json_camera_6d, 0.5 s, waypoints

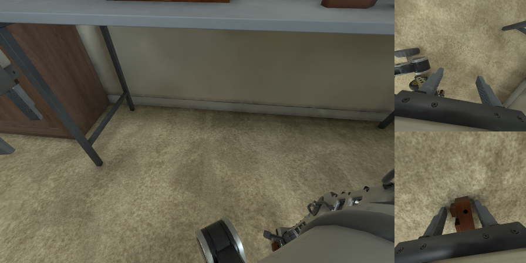R 351 510 725, 0 70 71, 7 -71 70, 60. L -314 -4 296, 0 70 72, -7 -72 69, 72. Base. Head -24 46. Camera 892, 0 -69 -72
{"right": {"position": [0.351, 0.510, 0.725], "rotation": [-0.998, -0.051, 0.049, 0.070, -0.711, 0.700], "gripper": 0.060}, "left": {"position": [-0.314, -0.004, 0.296], "rotation": [-0.997, 0.052, -0.048, -0.071, -0.717, 0.694], "gripper": 0.072}, "base": [0.000, 0.000, 0.000], "head": [-0.417, 0.803]}

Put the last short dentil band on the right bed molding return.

{"right": {"position": [0.350, 0.510, 0.726], "rotation": [-0.997, -0.050, 0.051, 0.071, -0.711, 0.699], "gripper": 0.020}, "left": {"position": [-0.314, -0.003, 0.296], "rotation": [-0.997, 0.052, -0.048, -0.071, -0.717, 0.694], "gripper": 0.072}, "base": [0.000, 0.000, 0.000], "head": [-0.416, 0.803]}
